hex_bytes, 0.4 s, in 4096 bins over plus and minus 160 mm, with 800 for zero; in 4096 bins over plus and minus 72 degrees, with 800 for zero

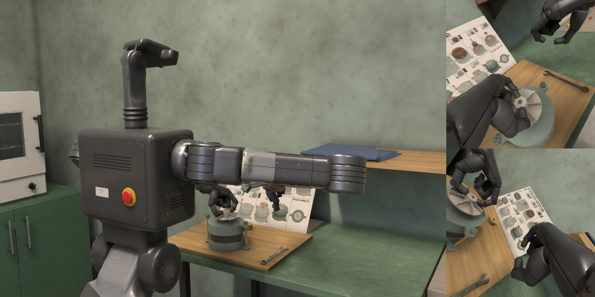R 164 416 1440, 20 90 38, -18 -35 92, 12, tips 17 28 106, 17 66 108, 7 44 74, -10 40 66, -21 39 60. L 0 466 1498, 23 93 -28, -87 7 -49, 10, tips 19 -30 105, 18 -65 107, 6 -45 63, -11 -43 56, -22 -42 51. Base. Camera 595, 0 15 99, 100 2 0

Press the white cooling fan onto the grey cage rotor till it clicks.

8057FF7FA800800800DF38008008008008008008008008008008008008008008007E6809844800800800FFF800800800800800800800800800800800800800800800800800800
